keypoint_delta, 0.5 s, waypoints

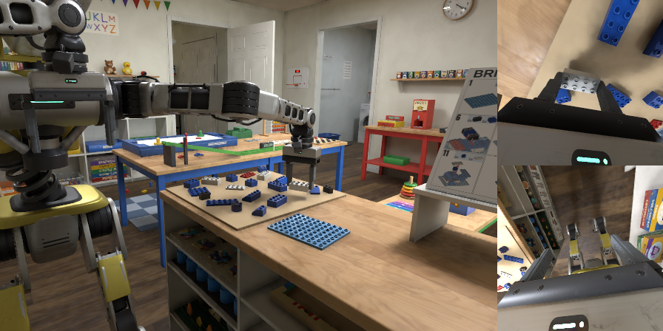R -312 95 579, 0 100 0, -78 0 -63, 110. L 167 293 993, 0 100 0, -86 0 51, 62. Base. Camera 1144, 0 23 97, 100 -1 0

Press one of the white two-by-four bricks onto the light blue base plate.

R500500500 L479454397512501501486501497
